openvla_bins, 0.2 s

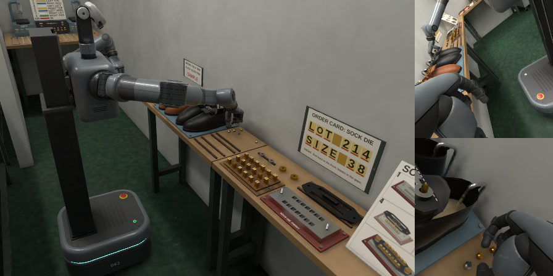R 123 -59 1559, -4 88 48, 58 -37 73, 12, tips 17 27 107, 26 66 109, 6 44 75, -13 40 66. L -547 -355 1892, -2 87 48, -64 -38 67, 45, tips 17 -4 124, 27 -88 125, 6 -44 75, -13 -40 66. Base. Camera 1485, 3 -88 -48

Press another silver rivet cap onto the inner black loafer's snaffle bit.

128 133 131 128 128 128 32 128 128 128 128 128 128 128 128 128 128 128 128 128 128 128 128 128 128 119 128 128 128 128 128 128 128 128 128 128 128 128 128 128 128
